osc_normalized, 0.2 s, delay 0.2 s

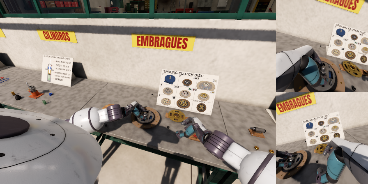R 626 -288 121, 27 65 -71, 92 -38 0, 35, tips 23 20 140, 23 96 142, 9 54 93. L 746 -56 67, 20 -70 -69, -97 -25 -3, 28, tips 22 -24 153, 22 -91 155, 9 -55 93. Base. Camera 113 -175 704, 80 20 -57, 23 -97 -2

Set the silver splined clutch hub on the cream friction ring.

[0.000, 0.000, 0.000, 0.000, 0.000, 0.000, -0.07, -0.012, -0.121, 0.053, -0.006, 0.129, 0.046, 0.000, 0.000, 0.000, 0.000, 0.000, 0.000, 0.000, 0.000, 0.000, 0.51, 0.000, 0.000, 0.000, 0.000, 0.000, 0.000, 0.000, 0.000, 0.000, 0.000, 0.000, 0.000]
